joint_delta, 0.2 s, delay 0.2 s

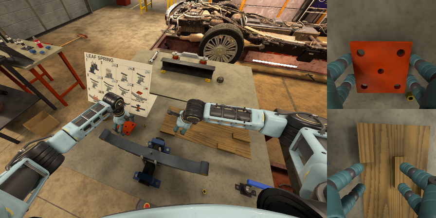R joints 59 47 -84 114 47 -72 95, 463 -129 98, 32 9 -94, 87 -42 26, 53, tips 18 -34 131, 19 35 131, -19 35 131, -19 -35 131. L joints 45 28 -58 74 -129 86 5, 519 178 30, 0 0 -100, 85 -52 0, 80, tips 18 47 131, 19 -49 131, -19 -49 131, -19 47 131. Torso joints 774. Base. Head -6 52. Camera 129 -8 663, 62 -6 -79, -10 -100 0

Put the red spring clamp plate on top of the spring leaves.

R500501500501500500500499t500499500i500500500m500500500r500499500 L502512505530503515514481t500467495i500548491m500547491r500454490 B500500500 E499500
